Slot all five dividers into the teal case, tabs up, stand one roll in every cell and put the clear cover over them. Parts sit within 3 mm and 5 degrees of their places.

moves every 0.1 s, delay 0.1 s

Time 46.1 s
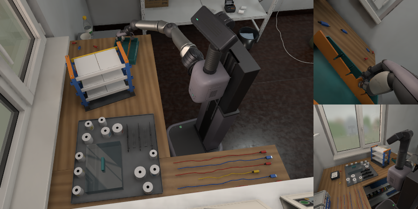C557 R430783576483598499402483508000t511534603i519543605m505543605r491537547e524727540

R500500499500500500500
R501499499500500499500
hold
R501500498
hold
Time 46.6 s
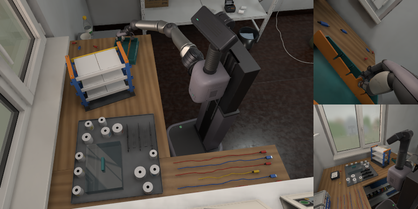C557 R430783576483598499402483509000t512534603i521543605m505543605r491537547e523727540

hold
R501495498
R501489498
R501482499
R501477499
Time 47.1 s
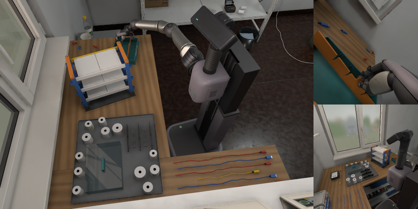C557 R430782575483599499402483508000t512534603i521543605m505543605r491537547e524728540

R501480499
R501486499
hold
hold
hold
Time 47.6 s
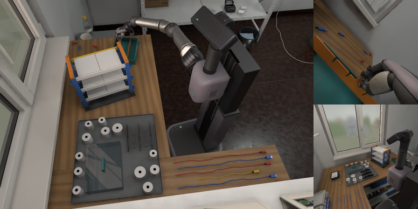C557 R430776576483599499402483509000t512534603i521543605m505543605r491537547e526728541

hold
R500496498
R500494498
hold
R501496499
hold
